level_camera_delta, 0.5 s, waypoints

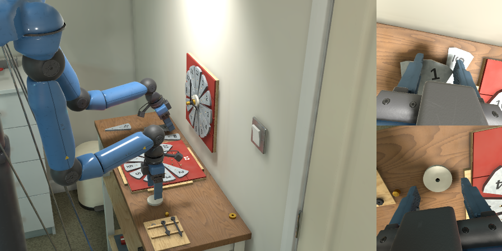R -110 1054 1470, -1 100 0, -34 -1 94, 72. L -75 1057 1970, 40 91 15, 34 0 -94, 53. Base. Camera 1106, 0 47 88, 100 -1 0

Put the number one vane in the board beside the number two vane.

R503509496499501499500 L564500310499525500490 B500500500
